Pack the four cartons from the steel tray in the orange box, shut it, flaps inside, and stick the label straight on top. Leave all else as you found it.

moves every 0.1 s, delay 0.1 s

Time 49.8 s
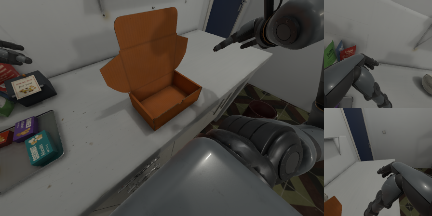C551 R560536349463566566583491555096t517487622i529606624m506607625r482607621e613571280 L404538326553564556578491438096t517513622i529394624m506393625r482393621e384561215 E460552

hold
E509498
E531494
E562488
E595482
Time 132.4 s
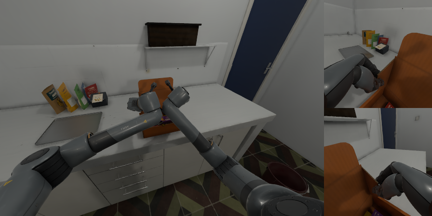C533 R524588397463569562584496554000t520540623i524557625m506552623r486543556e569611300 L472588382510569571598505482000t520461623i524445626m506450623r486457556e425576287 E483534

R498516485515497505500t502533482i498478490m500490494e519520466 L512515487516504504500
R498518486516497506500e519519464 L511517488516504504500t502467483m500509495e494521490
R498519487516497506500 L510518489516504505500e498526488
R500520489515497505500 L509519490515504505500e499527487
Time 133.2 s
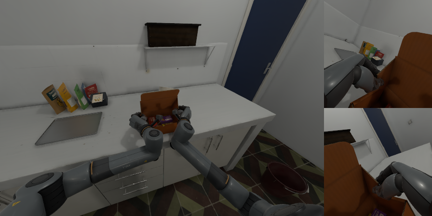C533 R528599389456530585585483550000t519540623i524556625m506552623r486543556e582622273 L473599373504531595596526487000t520461623i524445626m506450623r486457556e421594277 E483534

R498507501 L500507499501502501500
R495504502 L499504501
Lt500467483i498524489m500507496
R495503502 Lt500474488i498519492m500505497
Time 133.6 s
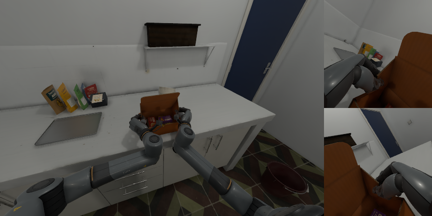C533 R528600389455527585585483550000t519540623i524556625m506552623r486543556e582622272 L472600373504529596596527488000t519462623i524446626m506451623r486457556e421596276 E483534

Rt501532482m500490495 L500504500t500491497i499507498m500502499
Lt500501500i500499500m500499500e499506496
R496503501 Lt500501500i500499500
Lt500501500i500498500m500497500
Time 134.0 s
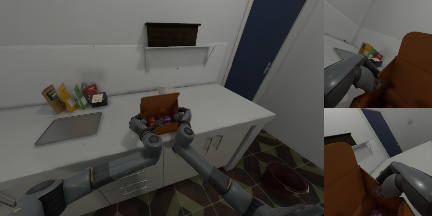C533 R528600389455527585585483550000t518540623i524556625m506552623r486543556e582622272 L473600372504529596595527487001t520464624i524445626m506450623r486457556e421597275 E483534

R498502501 L501502502t500501499i501494501m500497500
Lt499505499i501495499m500493500r500501502
L501502501t498511499i501485498m500487501r500501505
Lt497515500i502481495m500483502r500501505
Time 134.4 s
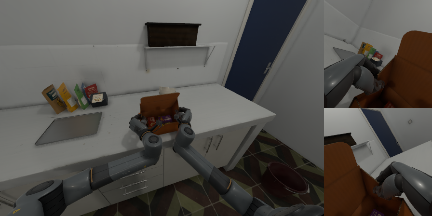C533 R528600389455527585585483551000t518541623i524555625m506552623r486543556e582622272 L473600372505530595595527486012t519469623i525438626m506442623r487458558e421597275 E483534

Lt498516501i502476494m500481502r500501505
Lt498509501i501487499r500501505
Lt499504500i500498502m500493500r500501505
Li499505503
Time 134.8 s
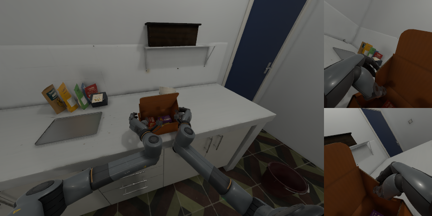C533 R528600389454527585584483551000t518540623i524555625m506552623r486543556e582622272 L473600372505530595595527486045t517483624i527418623m506424625r487459565e421597275 E483534

Rt501532483
hold
hold
L500500499
hold
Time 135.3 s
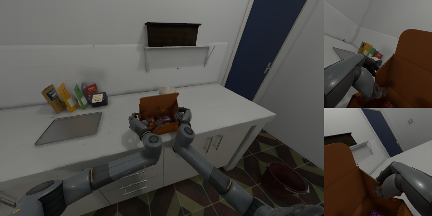C533 R528600389454527585584483551000t517540623i524555625m506552623r486543556e582622272 L473600372505530595595527486043t517483623i526423625m506424625r487459566e421597275 E483534

L500500498
L502499491
L504497484499500501500
L501492480497502503500
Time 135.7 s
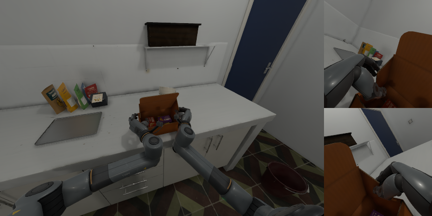C533 R528600389454527585584483551000t517540623i524555625m506552623r486543556e582622272 L474600368505531595595527486043t517483623i526423625m506424625r487459566e421598274 E483534

L493487480493505507500
L478476486484511514500e460478491
L467466493476515520500e448461489
Rt501532483i498477489m500491496 L467459499474517523500e454452491
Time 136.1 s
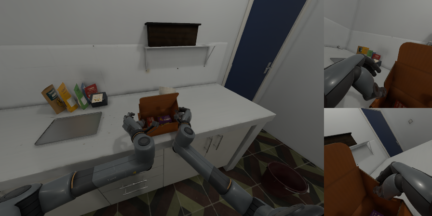C533 R528600389454527585584483551000t517540623i524555625m506552623r486543556e582622272 L466591362510552584585540465043t517483623i526423625m506424625r487459566e405589270 E483534

L477456504475517523500e468450497
L491452512476517521500e486449509
L503450520477516520500e503449520
L512449526479514519500e518450528
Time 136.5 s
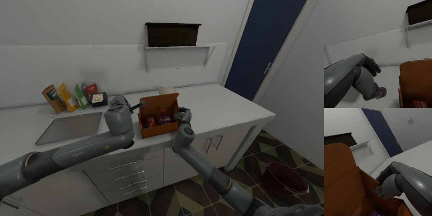C533 R528600389454527585584483551000t517540623i524555625m506552624r486543556e582622272 L461572366506581558557545431043t517483623i526423625m506424625r487459566e398567273 E483534

L520451528481513517500e529451530
L529461526484511513500e537459529
L536473524487509511500e544466527
L543488522491506508500e548477524
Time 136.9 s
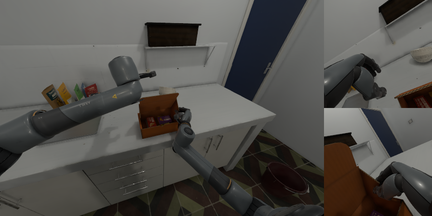C533 R528601389454527585584483551000t517540623i524555625m506552624r486543556e582622272 L472555376495593536535535413043t517483623i526423625m506424625r487459566e413549286 E483534

L548499521495504505500e549486520
L551507519497502503500e550492516
L551510516498501502500e550494512
L541513508499501501500
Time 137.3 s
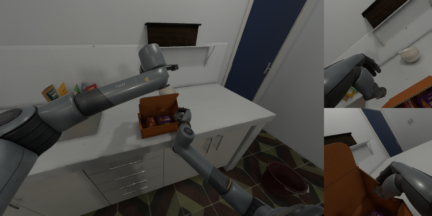C533 R528601389454527585584483551000t517540623i524555625m506552624r486543556e582622272 L493556384491595530529531409043t517483623i526423625m506424625r487459566e435544293 E483534

L527514499
L514515491500500500500
L506516486499500500500
L504517485498500500500
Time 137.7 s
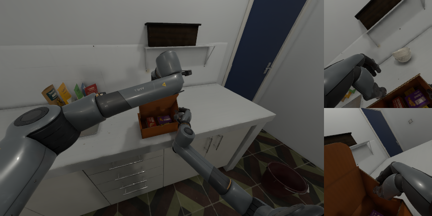C533 R528601389454527585584483551000t517540623i524555625m506552624r486543556e582622272 L501561381491595529528531409042t517482623i526423625m506424625r487459566e439546294 E483534

L504518486498500499500
L504519488498500499500
L503521491497500499500t500503501
R499498500 L501524496496500500500t500505501
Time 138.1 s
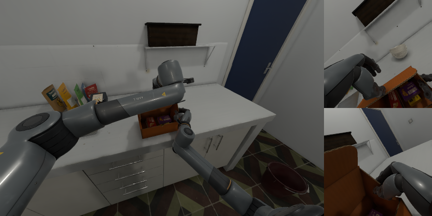C534 R527602389454528584584483551000t516540623i524554625m506552624r486543556e582622272 L503568375493596526528527408039t517479623i526423625m506424625r487459566e437550294 E483534

L500525501496500500500t500506501e500506500
L498524507496499499500t500506501
L496522511496499498500
L495521513495500498500
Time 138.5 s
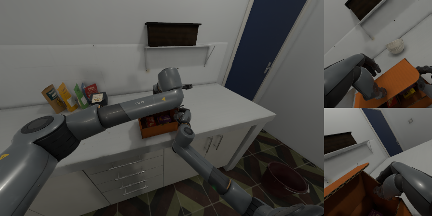C533 R527601389454527585584483551000t516540623i524555625m506552624r486543556e582622272 L502577377494598520529521407047t516487624i526423625m506424625r487459566e438553294 E483534

L495519514494500498500t501499500
L495516515493500498500t501497500
L495514514492500498500t501497499i500501500m500501500
L496509510495500498500t501491499i500503500m500503499r500500499
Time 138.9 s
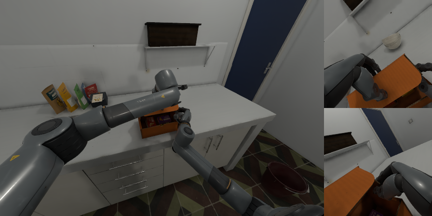C533 R527600389454527585584483551000t517540623i524555625m506552624r486543556e582622272 L501583382497600509529509405051t516491624i526423625m506423625r487459566e442554294 E483534

Lr500500498
hold
Lr500500498
hold
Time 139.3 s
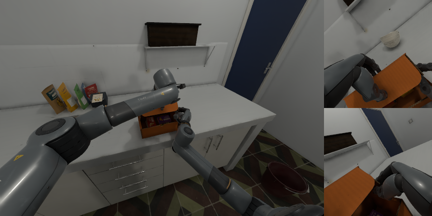C533 R527600389454527585584483551000t517540623i524555625m506552624r486543556e582622272 L501584383498600507529508405049t516490624i526425625m506425624r487459564e442554294 E483534

hold
Rt500521492i499486494m500495498
R500501499t500504499i500497499m500499500
R500501498t500499500i500501500m500501500 Lr500500499
Rt500499500i500502500m500502500
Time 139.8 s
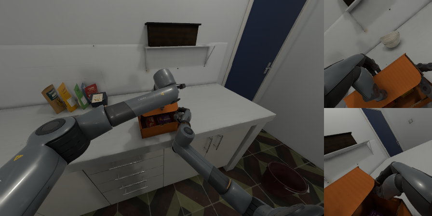C533 R527600389454527584584483551000t517538624i524556625m506553624r486543556e582622272 L501584383498600508529508405048t516489623i526425625m506425624r487459563e442554294 E483534

Rt500499499m500502499 Lm500502500
R500501500t500498499i500502499m500502499
Rt500493499i501506499m500508500r500499503
Rt500488500i501513499m500513501r500499505
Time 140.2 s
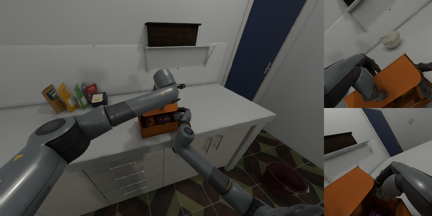C533 R527601388454528584584483552006t517535623i525559624m506557623r486543557e582622272 L501584383498600508529508405048t516489624i526424625m506425624r487459563e442554294 E483534

Rt500484501i501516500m500517501r500499505
Rt500486501i501513501m500515501r500499506
Ri501507500m500509500r500499505
Rr500499504
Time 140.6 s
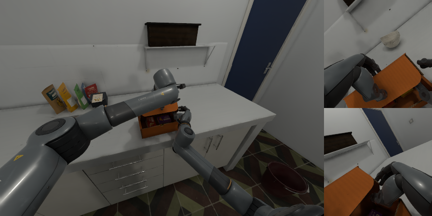C533 R527601388454528584584483552039t517519624i526576625m506575625r487541564e582622272 L501584383498600508529508405048t516489624i526424625m506425624r487459563e442554295 E483534

hold
Lr500500499
Rr500500501
R500500500
hold
R500500499
R501500497
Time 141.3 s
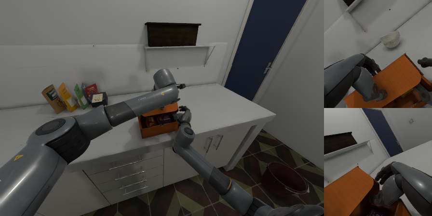C533 R527601388454528584584483552042t517517624i526576624m506576624r487540567e583622272 L501584383498600508529508405048t516489624i526424625m506425624r487459562e442554294 E483534

R502500493
R504499488
R505498483
R506497478e510499483
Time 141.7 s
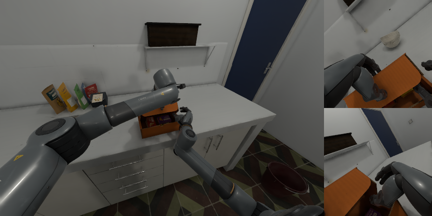C533 R529600383454528584584483552042t517517624i526576624m506576624r487540567e584623267 L501584383498600508529508405048t516489624i526424625m506425624r487459562e442554294 E483534

R508496474e512498479
R507497476e510498480
R504498487e505499489
Re501499497
